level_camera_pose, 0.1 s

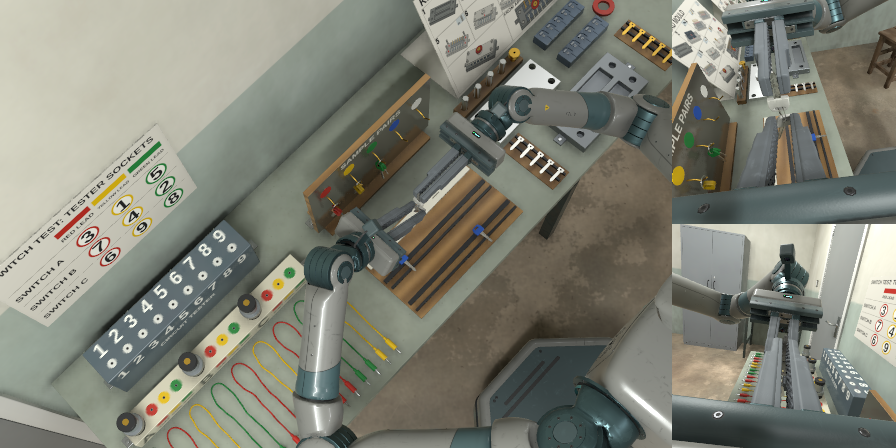R 45 1459 594, -70 0 -71, -71 0 70, 6. L 28 1510 575, 60 54 59, 71 0 -71, 16. Base. Camera 1813, -8 94 34, 100 8 0
R511865398430500429429500570006 L507877394560554559571500429016 B500500500

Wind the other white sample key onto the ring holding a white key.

R511865399430500429429500570000 L507876393542580543572499430016
